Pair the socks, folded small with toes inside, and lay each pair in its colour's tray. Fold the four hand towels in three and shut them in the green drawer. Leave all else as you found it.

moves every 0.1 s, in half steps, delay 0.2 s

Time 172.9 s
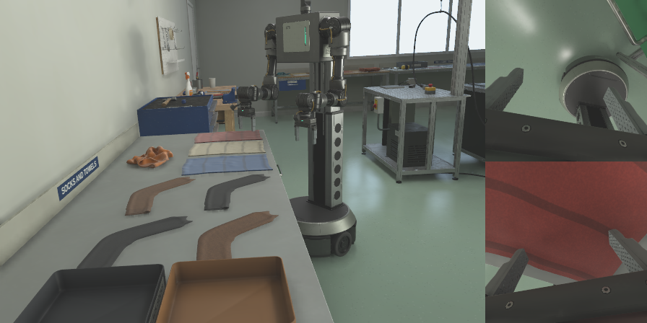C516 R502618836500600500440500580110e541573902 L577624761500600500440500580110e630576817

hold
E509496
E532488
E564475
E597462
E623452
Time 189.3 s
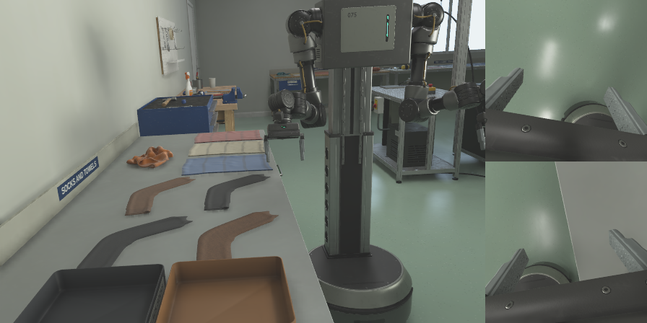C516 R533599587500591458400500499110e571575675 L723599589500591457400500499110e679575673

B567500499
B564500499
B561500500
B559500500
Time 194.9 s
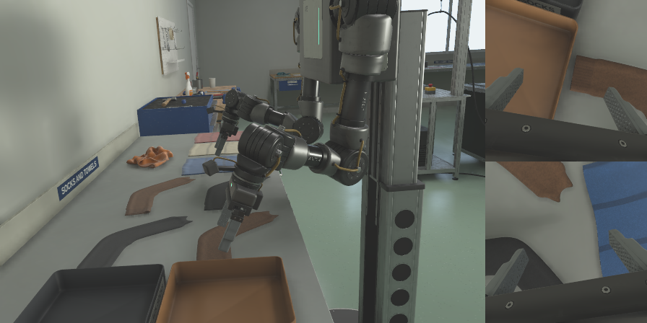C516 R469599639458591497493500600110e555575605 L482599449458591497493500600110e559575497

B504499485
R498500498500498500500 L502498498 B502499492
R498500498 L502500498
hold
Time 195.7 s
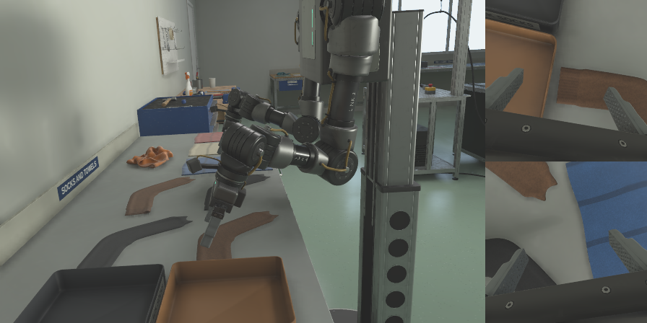C516 R472599645458591500499500600110e555575606 L474599455457590500499500600110e553575499

hold
hold
R492500462500496500496 L480496506500500498496 B500500500
R485500424500492498492 L458492512500500498492
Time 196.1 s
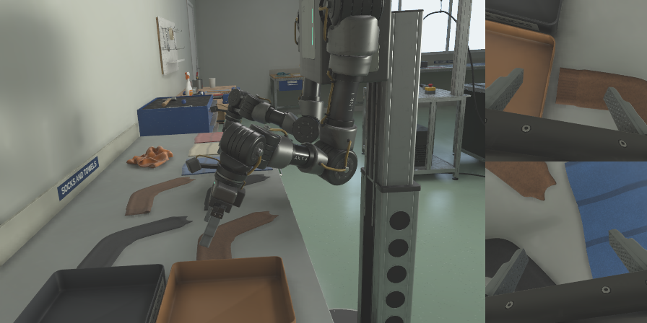C516 R472599645458591500499500600110e556575606 L473599455457591500500500600110e553575499

R481500404500488498500 L446492512500502498500
R479500404500488498488 L446492512500502498489
R477500404500488498500 L446492514
R479502406500488498496 L448494514500500498496
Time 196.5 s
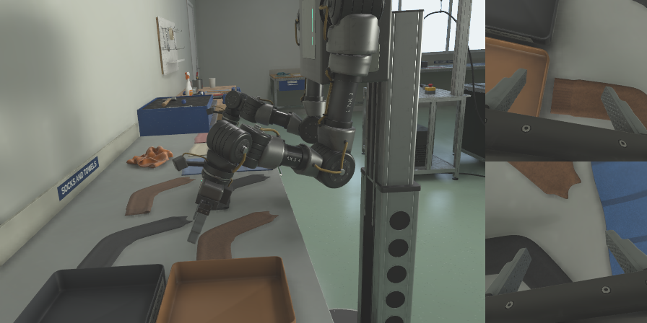C516 R470599634459591498495500600102e560576611 L467598457459591500500500600102e550575494

R477502404498488498500 L446494514500502498500
R477500406498488498496 L446494512500502498496
R477500406498488498500 L446496512500502498500
R477500408500488498496 L446498512500500498496
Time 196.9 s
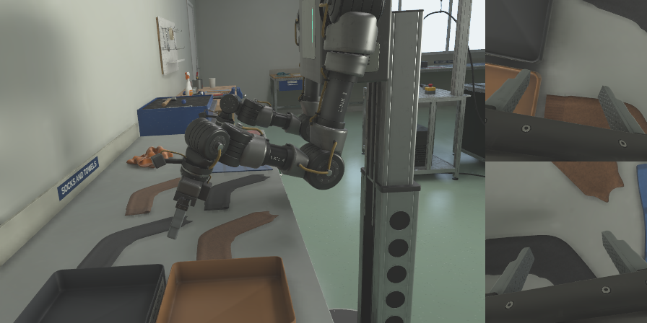C516 R465600612461592495486499599089e559576620 L454597460461592500501500600089e542574489

R475500410500488498500 L446498510500500498500
R475500410500488498496 L446498512500502498496
R475500412498490498500 L446498512500502498500
R475500412498490498496 L446500512500502498497
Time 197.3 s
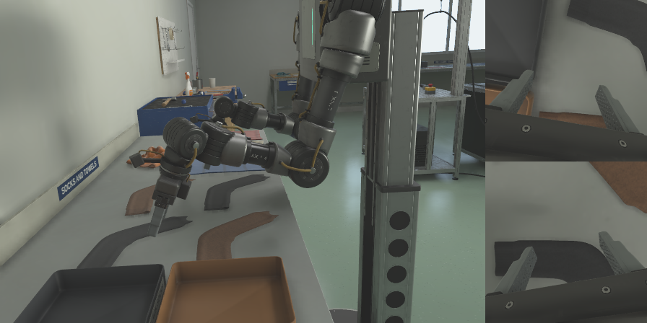C516 R460600594463593493478499598081e550575622 L443597462462593500501500600081e533571486

R477502412498488498500 L446502510
R477502414500488498497 L448504510500500500496
R475502416500488500500 L448504512500500500500
R473500418500488500496 L446504512500502500497
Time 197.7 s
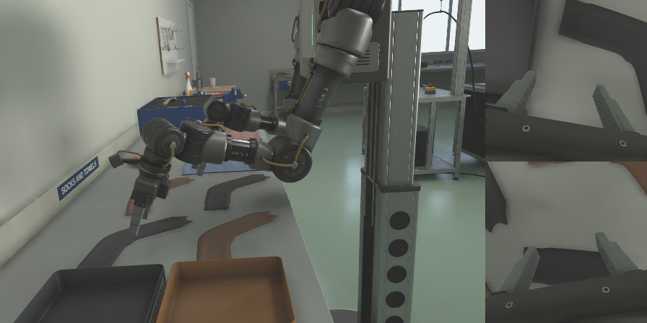C516 R455601576465593489470500596074e540573617 L432597465464593501502500600074e523567486

R475502418500490498500 L446506510500502498500
R477502422500490498500 L450506510
R484502450 L468504506
hold
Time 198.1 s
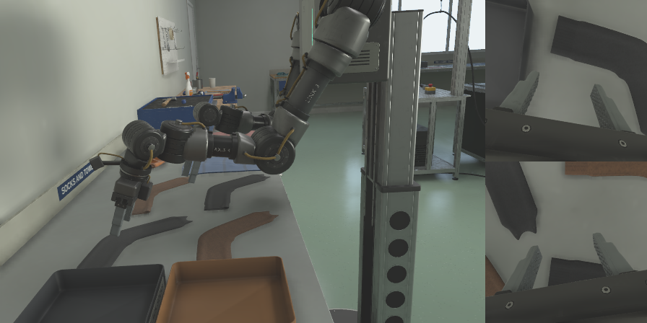C516 R449601559467594487463500593071e532570607 L421598467465594501503500600071e513562488

hold
hold
hold
Re498500506
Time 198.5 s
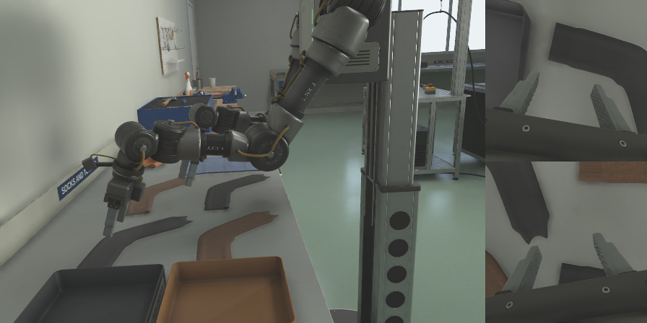C516 R448601554467594487462500592071e529568603 L418598467465594501503500600071e510559488

R494502488500498500497e488496502 L490504500500500500496
R486502460500494500500e470484484 L470506504
R482502446498492498500e462478472 L460506508
R486502460e470482480 L474504506
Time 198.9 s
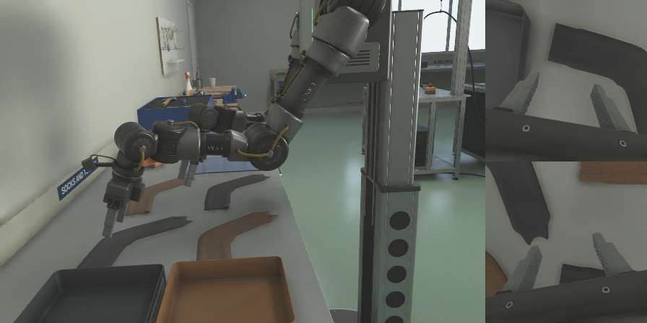C516 R447602553467593487461499592067e528568604 L417599467465594501503500600071e509559488

Re484492494 L492504500
R502498498 L502500500500502500500
R502498496500498500496e486494500 L498498502
R490500470500494500500e468480490 L480502504500500500496
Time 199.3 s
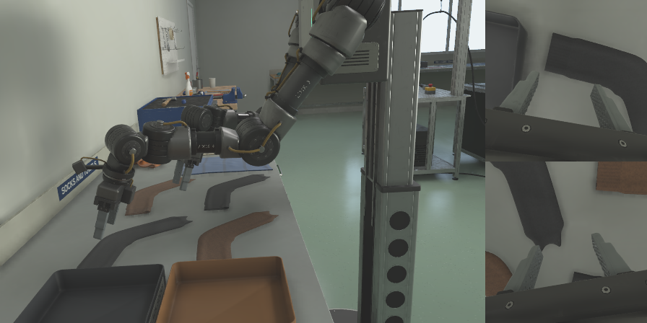C516 R445602546468594486458500591068e522565601 L412600468465594501503500600071e505556489

R478504446500492498500e456470478 L460510506500500498500
R482504454500494498500e464474480 L466510506
R492502478e478486494
R498498494500498500496e484492500 L498498500500500502497
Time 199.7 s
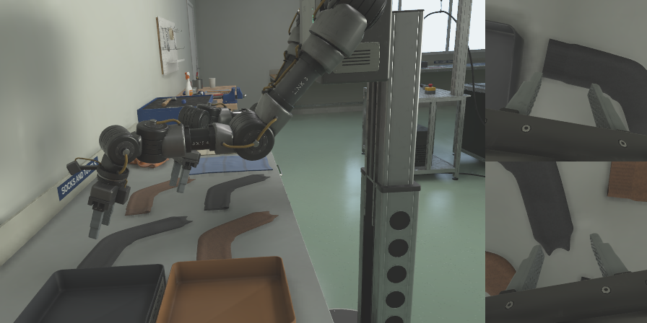C516 R443602539469594485455500589064e516561599 L407601469466594501504500600063e501553489

R492498474500496500500e472478488 L482500504
R482500450500492500500 L462508508500500500500
R482502454 L466510506
hold
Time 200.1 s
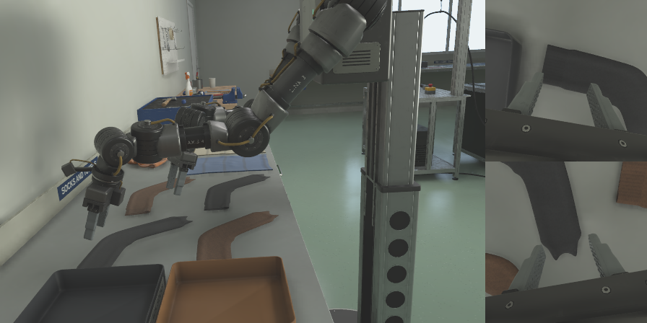C516 R441602535469594484453500588060e511558597 L404602470465594502504500600060e498550489

L500500498
R504496502
hold
hold
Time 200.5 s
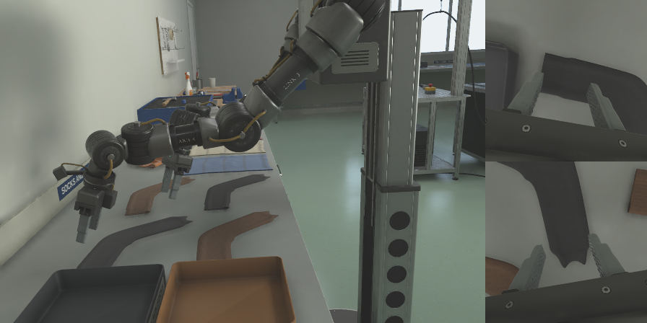C516 R439603530470594484451499587060e508554594 L401603470466594502504500600060e494546489

hold
R496502498 L496504498
hold
hold
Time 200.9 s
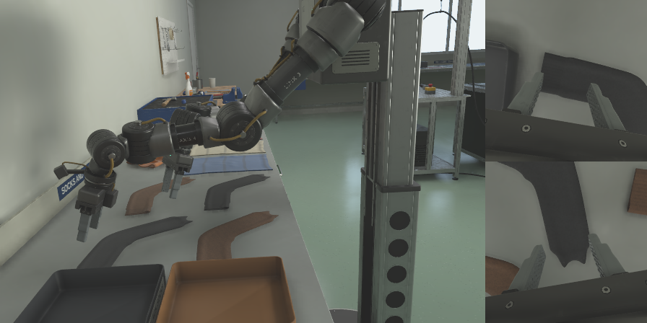C516 R439603530470594484451500587060e508554594 L401603470466594502504500600060e494546489

R502500500
hold
hold
R500504500 L500506500
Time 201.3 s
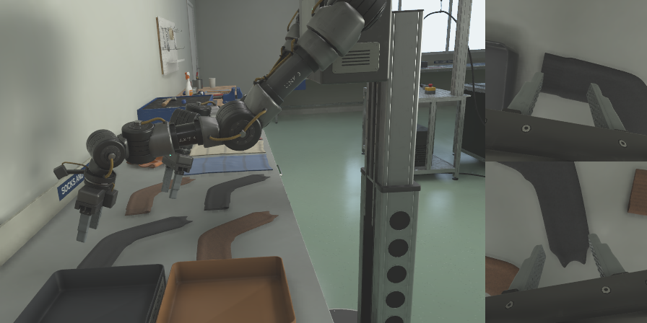C516 R439603530470594483451500587060e507554594 L401603470466594502504500600060e494546489

R500518500e498516500 L502518502e498516504
R500534502e498534500 L502534502e498532504
R500550502e500546500 L500548502e498544502
R498554500e500544502 L498552498e498542498
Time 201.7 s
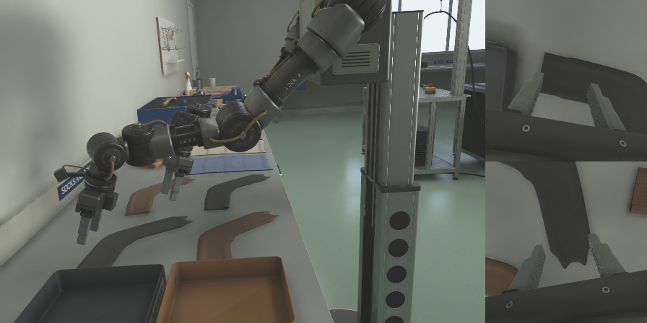C516 R439605530470594484451500587060e507555594 L401606470466594502504500600060e494546489

R500548500e498542502 L498548498e498542498
R500536500e500542500 L500538498e500542498
R502524500e502542496 L502526500e500542500
R502512500
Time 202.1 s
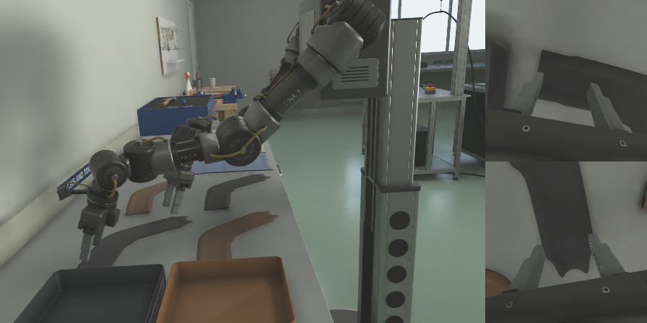C516 R439616530470594484451499587060e507564594 L401616470466594502504500600060e494555489

L500502502
hold
hold
hold
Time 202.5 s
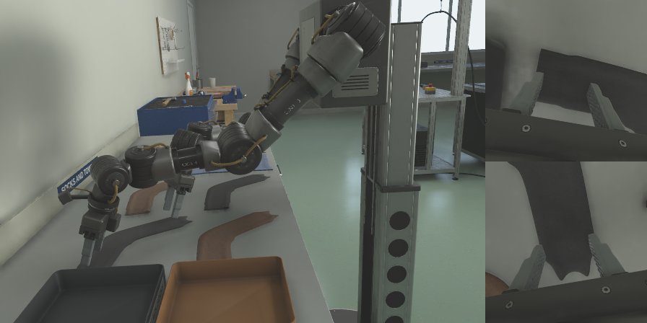C516 R439618530470594483451500587060e507569594 L401618470466594502504500600060e494561489

hold
R500504500 L500504500
R500508500 L502508502
R500512502 L502510502
R500512502 L502512502
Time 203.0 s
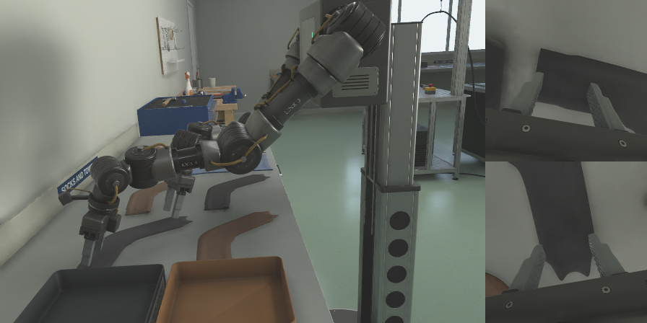C516 R439618530470594483451500587060e507569594 L401619470466594502504500600060e494560489

R500512502 L500512502
R500512500 L500512502500502498500
R502512500 L500512502
R502512500 L500510500
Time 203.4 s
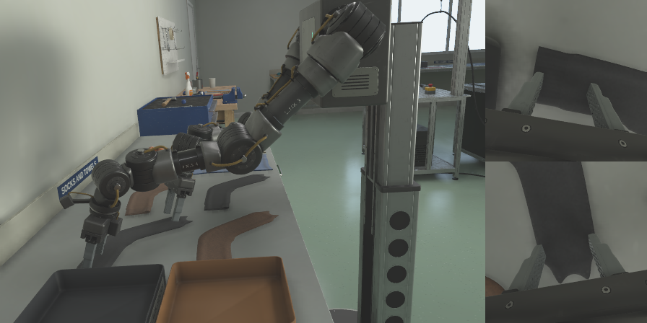C516 R439621530470594484451500587060e507569594 L401621470466594502504500600060e494560489

R502512500498498498500 L502512500
R500508500
R500504500500500500500
R500500500
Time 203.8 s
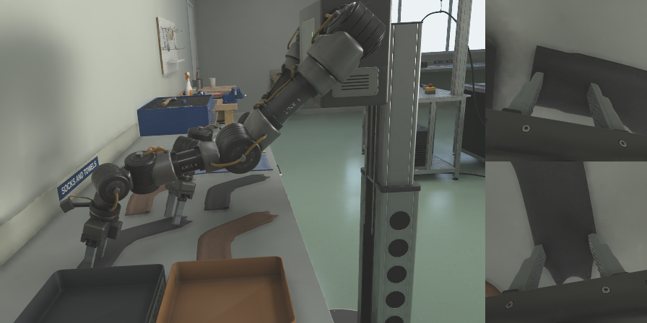C516 R439623530470594483451500587060e507569595 L401623470466594502505500600060e493560489

hold
L500500502
hold
hold
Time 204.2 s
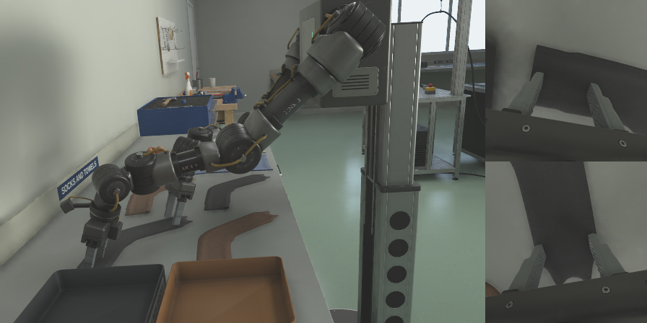C516 R439624530470594483451500587060e507569595 L401623470466594502505500600060e493560489

R502498500
R504498500
hold
hold
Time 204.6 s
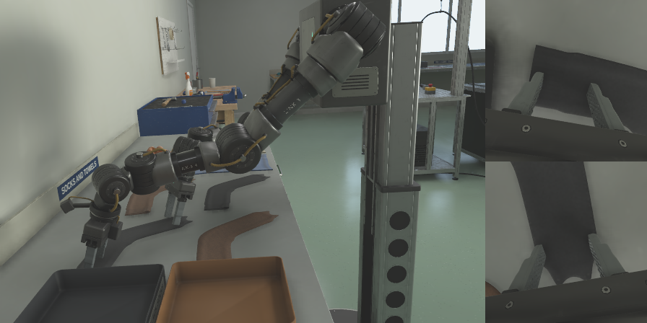C516 R439623530470594483451500587060e507569595 L401624471466594502505500600060e493560489

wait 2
R498502500 L500502500
R498506500 L498504500
R498506500 L498506500
R498506500 L498506500
R498506498 L498506500
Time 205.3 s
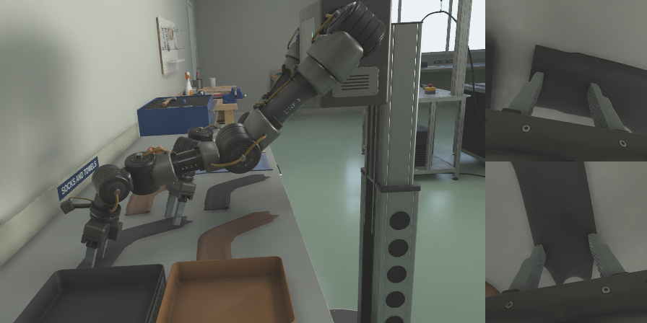C516 R439624530470594483451500587060e507569595 L401624471467594502505500600060e493559489

R500506498 L498504500
R500506498 L498506500
hold
hold
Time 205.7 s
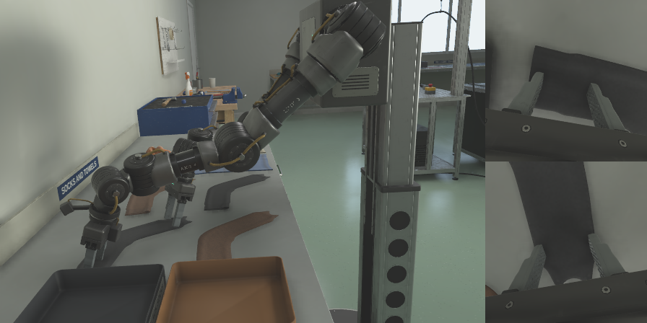C516 R439625530470594483451500587059e507569595 L401625471466594502505500600060e492559488

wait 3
R500508500
R498508500500500498493 L500506500500500500493
L498508500
L498508500500500500493
R500508500500500500500
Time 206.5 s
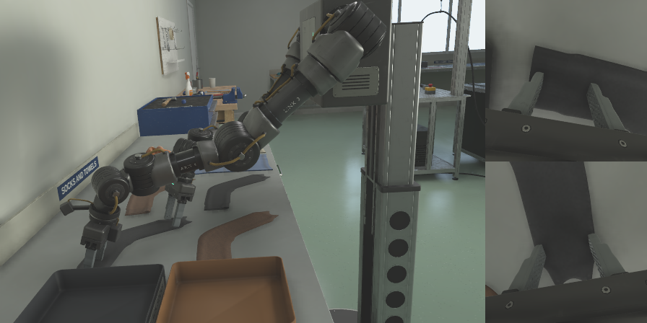C516 R439625530470594483451500587056e506569595 L400625471466594502505500600060e492559488

L500508500500500500497
hold
hold
hold
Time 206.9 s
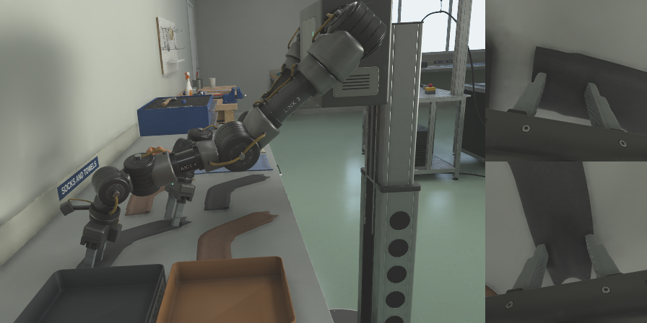C516 R439625530470594483451500587053e506568595 L400625471466594502505500600053e492559488

R500508500500500498493 L500508500500500498495
hold
L500508500500500498497
hold
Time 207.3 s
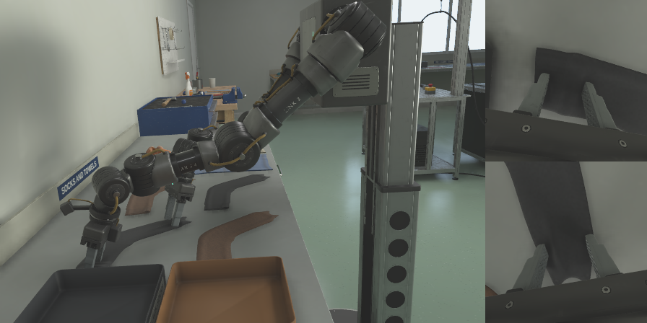C516 R439625530470594483451500587053e506568595 L400625471466594502505500600046e492559488

R500510502500500500497 L500508500500500500500
hold
hold
hold
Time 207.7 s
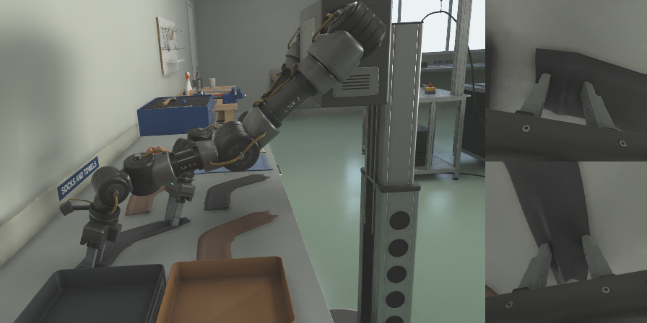C516 R439625530470594483451500587043e506568595 L400625471466594502505500600043e492558488

R500508502502500498495 L500510500500500498495
hold
R500510500 L500508500
hold
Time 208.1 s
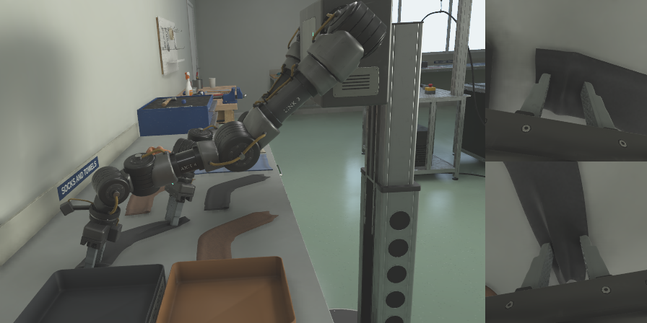C516 R439625530470594483451500587038e506568595 L400625471466594502505500600043e492558488

L500508500500500500497
hold
L500510500
hold
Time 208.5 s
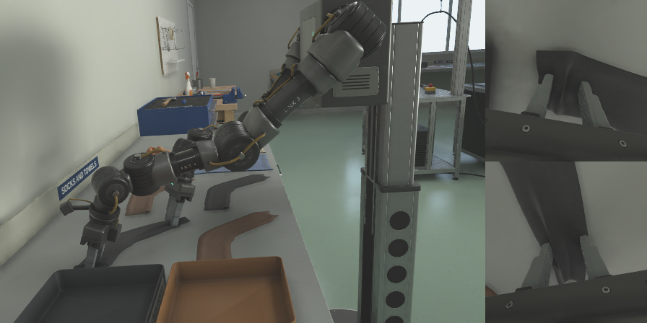C516 R439625530470594483451500587038e506568594 L400625471466594501505500600036e492558488

hold
L500508500
L500508500500500498503
hold
L500510500
L500510500500500500497
hold
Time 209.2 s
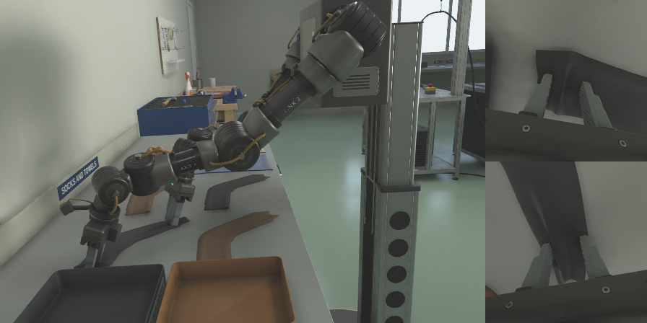C516 R439625530470594483451500587038e506568594 L400625471466594501505500600038e492558488

L500508500
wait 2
L500510500
L500510500500500498503
hold
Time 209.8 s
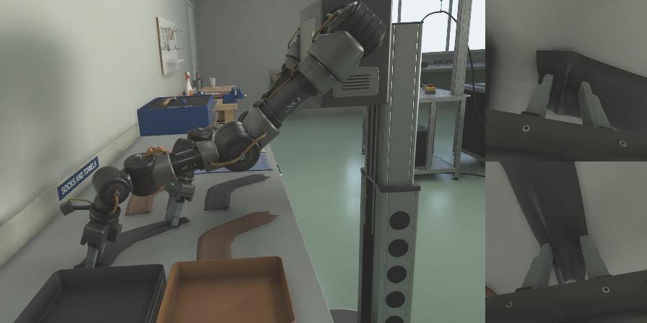C516 R439625530470594483451500587038e506568594 L400625471466594501504500600036e492559488

L500508500
L500508500500502500497
hold
L500510500
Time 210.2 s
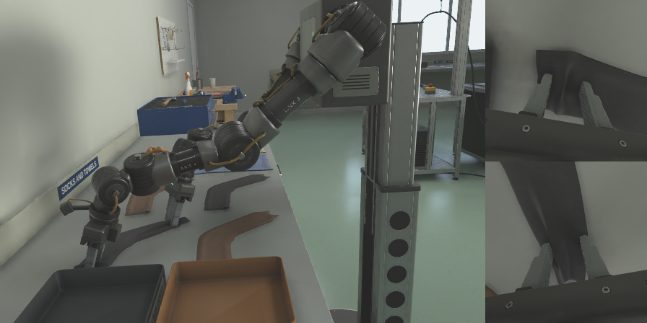C516 R439625530470594483451500587038e506568594 L400625471466594501504500600038e492558488

hold
hold
L500508500
hold
L500510500500500498503
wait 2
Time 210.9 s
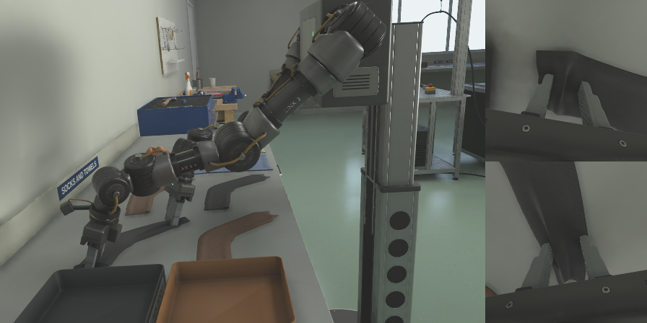C516 R439625530470594483451500587038e506568594 L400625471466594502505500600036e492559488

L500508500500500500497
hold
hold
L500510500
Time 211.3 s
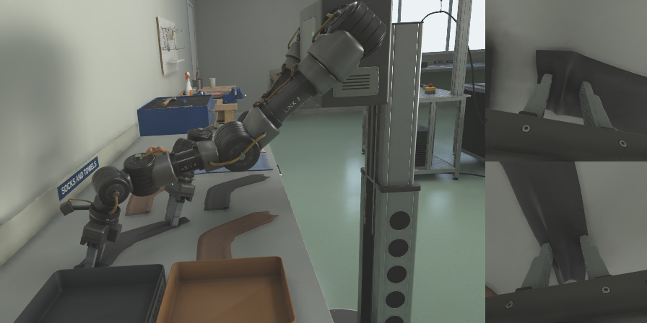C516 R439625530470594483451500587038e506568594 L400625471466594502505500600037e492559488

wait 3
L500508500500500498503
hold
L500510500
L500510500500500500497
hold
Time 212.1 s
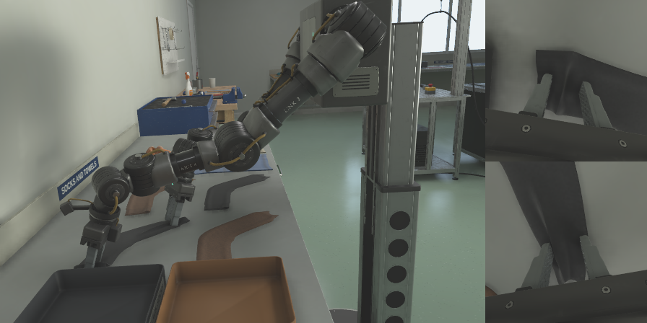C516 R439625530470594483451500587038e506568594 L400625471466594502505500600039e492559488

L500508500500500498490
hold
L500510500500500498509
hold
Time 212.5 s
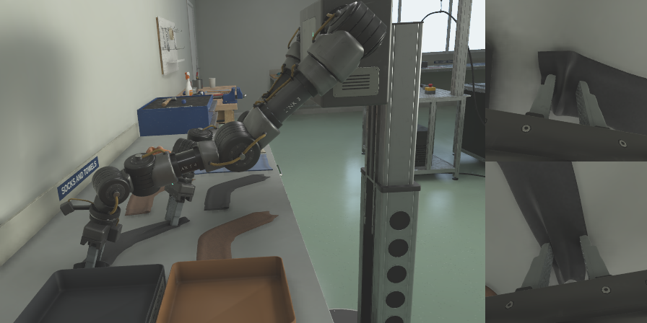C516 R439625530470594483451500587038e506568594 L400625471466594502505500600028e492559488

L500508500
hold
R502508502500500498492 L500510500500500500493
hold
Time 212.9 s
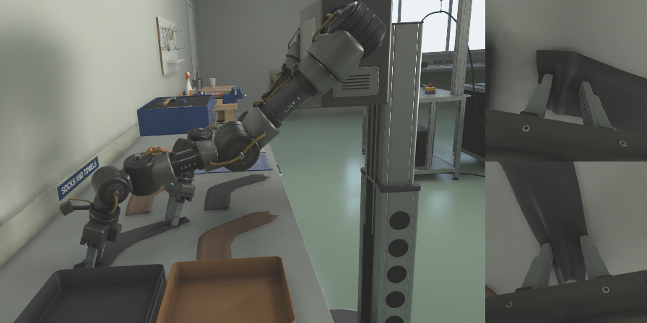C516 R439625530470594483451500587038e506568594 L400625471466594502505500600037e492558488

R500510500
L500508500
R500510500500500500493 L500508500500500498493
hold
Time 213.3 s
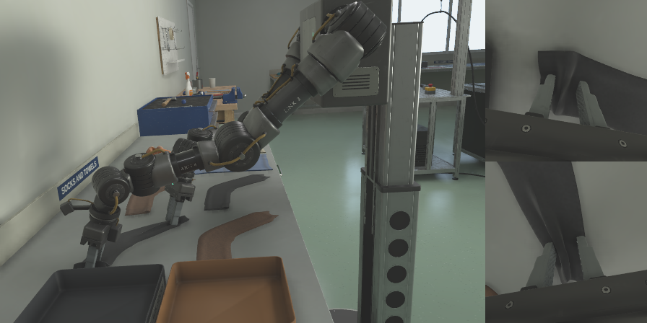C516 R439625530470594483451500587030e506568594 L400625471466594502505500600030e492559488

R500508502500500500497 L500510500500500500497
R500510502
hold
hold
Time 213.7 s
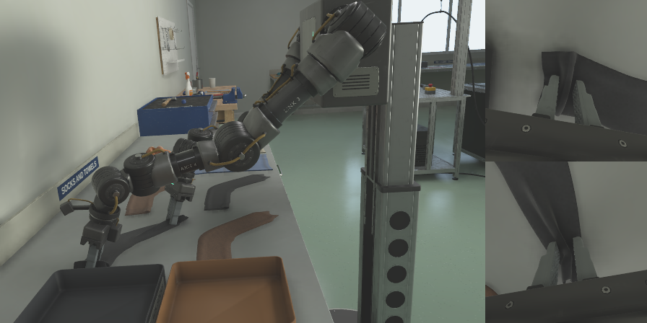C516 R439625530470594482450500587021e506569595 L400625471466594502505500600021e492559488

R500510502502500498495 L500508500500500498494
hold
R500510502500500498497
L500510500
